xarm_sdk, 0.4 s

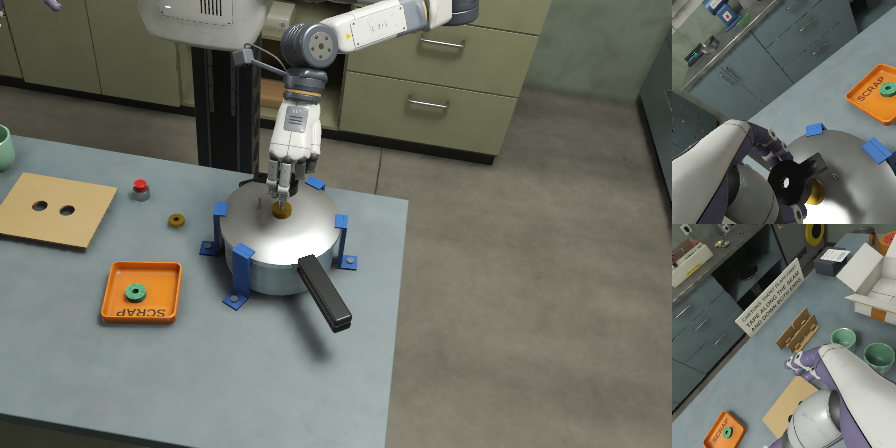R 483 -177 1155, 57 59 -58, 49 -80 -33, 96, tips 15 -12 123, 21 106 124, 4 106 125, -13 107 122, -28 104 102. L 578 277 992, 0 0 -100, -100 -3 0, 43, tips 15 -17 124, 24 -74 125, 6 -75 125, -10 -43 56, -22 -42 51. Camera 1412 413 1777, -69 -3 -72, -14 99 9
right.set_servo_cartesian([483.1, -176.6, 1154.5, -150.0, -48.3, 8.4])
right.set_gripper_position(850)
right.move_thumb(14.9, -12.0, 123.1)
right.move_index(21.1, 105.6, 124.2)
right.move_middle(3.9, 106.3, 125.3)
right.move_ring(-12.5, 106.7, 121.6)
right.move_little(-28.1, 104.4, 102.2)
left.set_servo_cartesian([578.2, 277.4, 991.8, -180.0, -0.2, -88.5])
left.set_gripper_position(377)
left.move_thumb(15.2, -16.8, 124.4)
left.move_index(23.7, -73.9, 125.1)
left.move_middle(6.0, -75.0, 125.4)
left.move_ring(-9.8, -43.2, 55.6)
left.move_little(-22.1, -42.1, 50.6)

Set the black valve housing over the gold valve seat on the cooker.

right.set_servo_cartesian([482.7, -176.5, 1154.8, -150.0, -48.3, 8.4])
left.set_servo_cartesian([578.2, 276.2, 983.6, -179.9, -0.2, -89.0])
left.set_gripper_position(246)
left.move_thumb(16.3, -34.1, 121.4)
left.move_index(22.6, -65.7, 123.5)
left.move_middle(5.9, -66.1, 123.2)
left.move_ring(-9.9, -43.4, 55.5)
left.move_little(-21.5, -41.3, 51.0)
